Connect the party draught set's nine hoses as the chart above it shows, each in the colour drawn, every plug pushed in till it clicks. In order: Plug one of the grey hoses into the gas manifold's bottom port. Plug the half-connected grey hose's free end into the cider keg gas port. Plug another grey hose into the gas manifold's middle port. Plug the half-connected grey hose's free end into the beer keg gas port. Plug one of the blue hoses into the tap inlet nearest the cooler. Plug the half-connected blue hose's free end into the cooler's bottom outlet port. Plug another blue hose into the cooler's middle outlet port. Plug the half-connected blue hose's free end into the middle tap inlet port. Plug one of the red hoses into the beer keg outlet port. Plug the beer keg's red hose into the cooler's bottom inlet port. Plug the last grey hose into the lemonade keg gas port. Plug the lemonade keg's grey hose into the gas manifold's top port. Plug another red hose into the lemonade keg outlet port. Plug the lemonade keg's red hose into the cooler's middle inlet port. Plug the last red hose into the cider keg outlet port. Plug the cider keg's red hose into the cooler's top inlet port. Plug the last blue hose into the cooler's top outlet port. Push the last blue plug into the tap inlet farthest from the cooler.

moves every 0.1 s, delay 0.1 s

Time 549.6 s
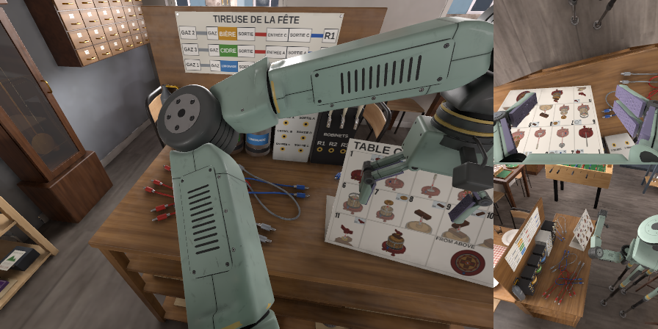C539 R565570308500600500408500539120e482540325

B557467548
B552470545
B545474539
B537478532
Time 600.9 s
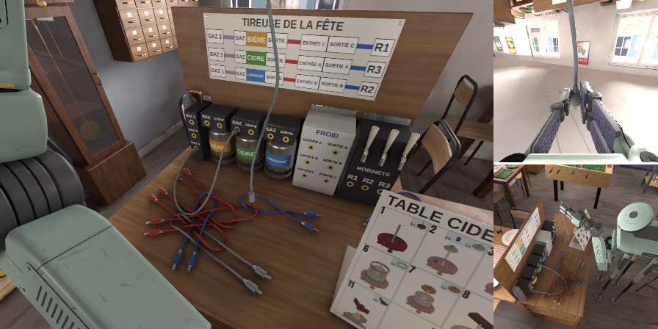C539 R502452356573488567432500573015e436544290

hold
hold
hold
hold
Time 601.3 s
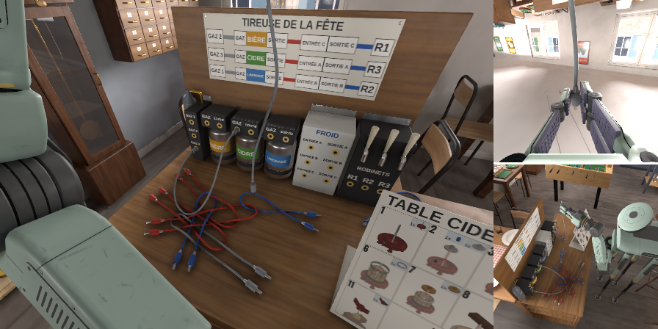C539 R502452356573488567432500573015e436544290

hold
hold
hold
hold
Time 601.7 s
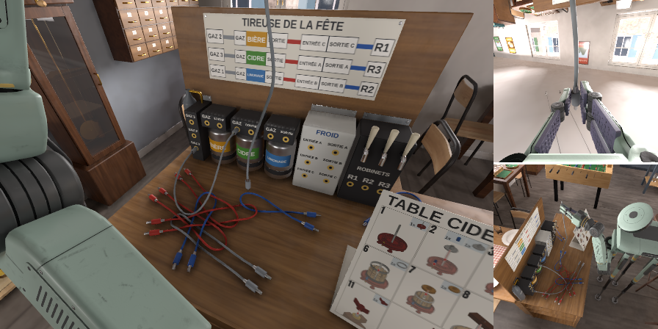C539 R502452356573488567432500573015e436544290

hold
hold
hold
hold
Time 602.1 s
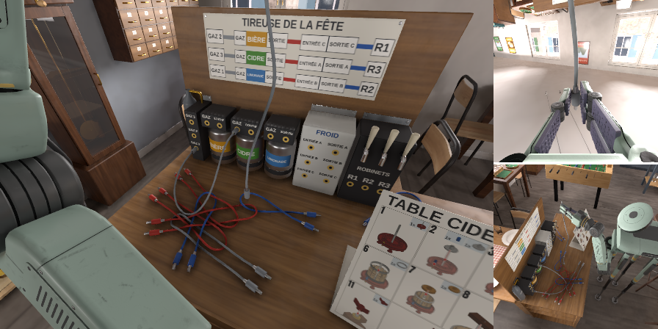C539 R502452356573488567432500573015e436544290

hold
hold
hold
hold
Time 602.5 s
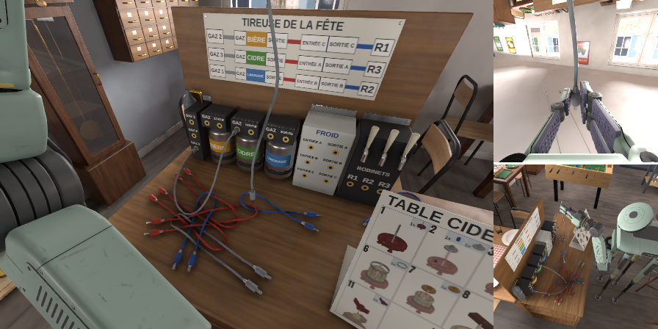C539 R502452356573488567432500573015e436544290

hold
hold
hold
hold
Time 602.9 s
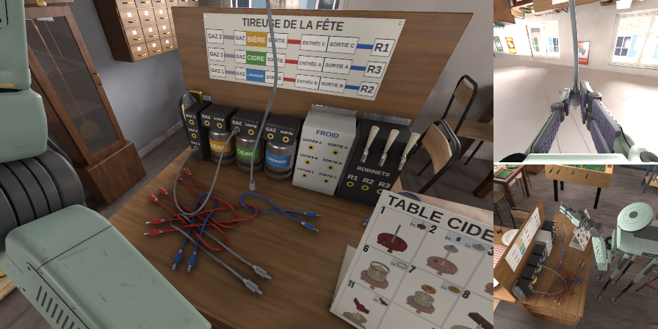C539 R502452356573488567432500573015e436544290

hold
hold
hold
hold
